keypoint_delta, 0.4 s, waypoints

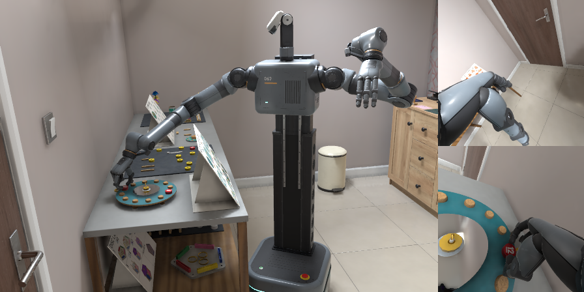R -470 698 1657, 0 100 0, -67 0 -74, 13, tips 16 25 108, 26 65 109, 6 45 63, -14 43 57. L 482 284 1338, 0 100 0, 40 0 92, 96, tips 17 13 122, 29 -106 123, 6 -107 125, -18 -107 121. Base. Camera 736, -2 30 95, 100 5 0

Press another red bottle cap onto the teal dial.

R500512500491501491508501510t505520491i498481489m500500500r500500500 L500500500
